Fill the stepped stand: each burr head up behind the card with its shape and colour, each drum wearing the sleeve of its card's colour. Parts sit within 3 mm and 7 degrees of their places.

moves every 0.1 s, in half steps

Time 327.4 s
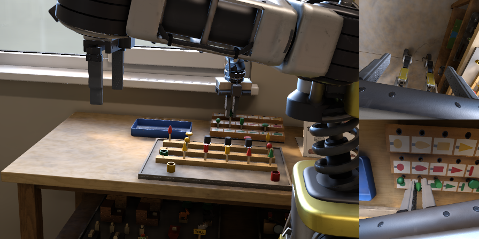C517 R550611633498600509599500517011e591517582 L473553454500600500516500599110e482507383

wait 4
R500500498
R500504498
R500508498
R500510500
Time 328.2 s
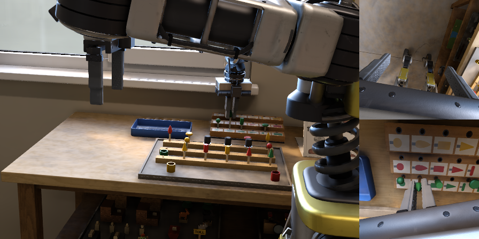C517 R550612633498600509599500517011e591517582 L473553454500600500516500599110e482507383

R500510500
R500512500
R500512500
R500510500
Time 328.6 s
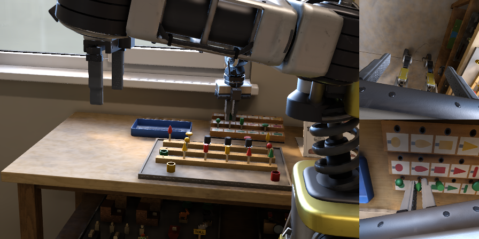C517 R550615633498600509599500517011e589518583 L473553454500600500516500599110e482507383

R500510500
R500512500
R500510500
hold
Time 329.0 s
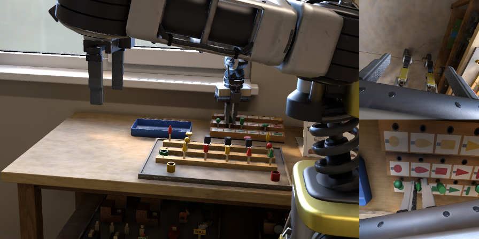C517 R550617633498600509599500517011e588519583 L473553454500600500516500599110e482507383

hold
R502500500500500500510
R500500500500500500508
R500500500
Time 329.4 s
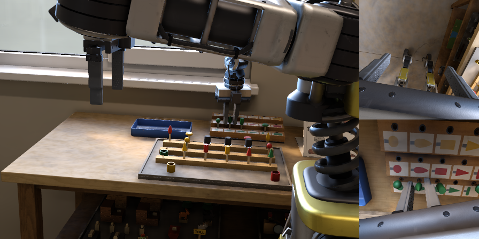C517 R550617633498600509599500517020e588519583 L473553454500600500516500599110e482507383

hold
hold
R500494500
R500486500
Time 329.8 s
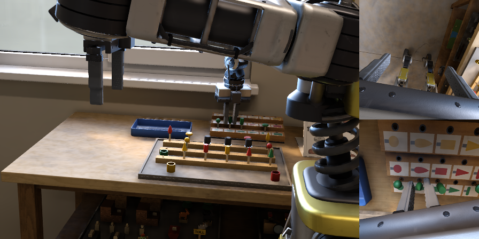C517 R550617633498600509599500517019e588519583 L473553454500600500516500599110e482507383

R500472500
R500458498e528494494
R503464484
R507482465502502500500
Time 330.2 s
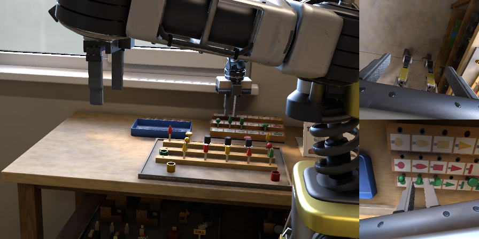C517 R551610631498600509599500517019e594517582 L473553454500600500516500599110e482507383

R512494445504502500500
R517498429504500500514
R519498414506502502500
R519498408508502501500e544472474
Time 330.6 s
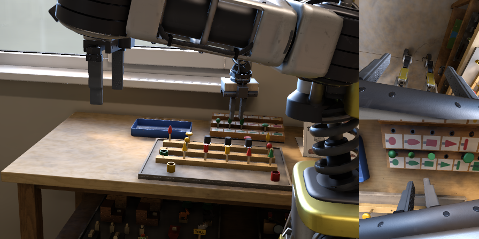C517 R553609619498599513599500516019e603511577 L473553454500600500516500599110e482507383

R517500410506502502500
R516500419504502502500
R517502429504502502500
R513504439
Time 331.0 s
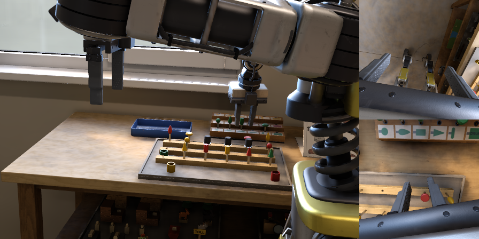C517 R557608601497598518599500514033e610505573 L473553454500600500516500599110e482507383

R510508451502500500500
R509510463
R504512476
R501512490
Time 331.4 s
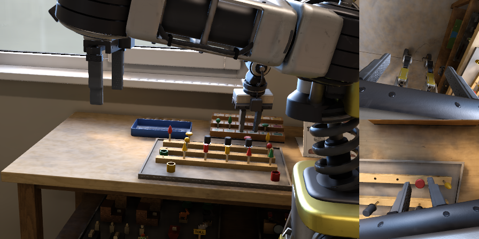C517 R559610590497598520599500514033e611505572 L473553454500600500516500599110e482507383

R500508498e500506502
Re502504500
hold
hold
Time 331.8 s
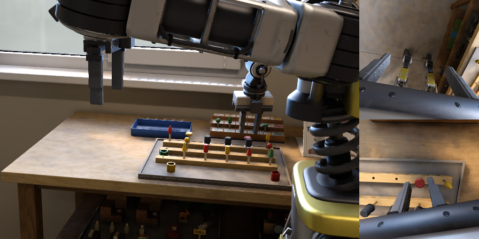C517 R560611590497598519599500514033e610505572 L473553454500600500516500599110e482507383

R500508500
R500516500
R500520500
R500520500
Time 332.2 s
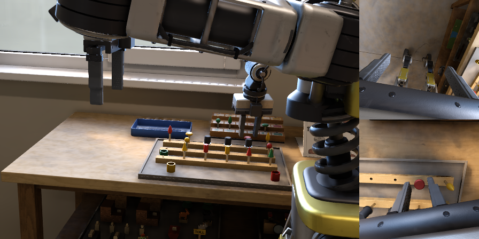C517 R560614590497598519599500514033e609507573 L473553454500600500516500599110e482507383

R498516500
R500510500
R500504500
hold
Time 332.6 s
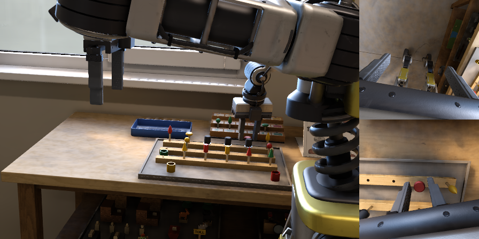C517 R559617590497598519599500514033e608508574 L473553454500600500516500599110e482507383

hold
R500500500500500500480
hold
hold
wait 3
